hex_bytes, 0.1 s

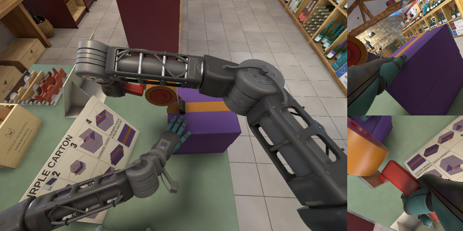R -189 404 414, -8 41 91, -14 90 -42, 0, tips 32 78 86, 21 97 125, 6 45 81, -8 23 71. L 3 563 218, 14 94 30, -38 33 -86, 30, tips 55 -104 74, 27 -144 96, 4 -154 102, -18 -144 98. Base. Head -25 58. Camera 752, 0 85 53, 100 0 0

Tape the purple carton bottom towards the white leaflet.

79F85482A8058297A8FFF8008008008008008008008008008008008007FF7FF7FB800800800B838008008008008008007F97F77EF800800800800800800800800
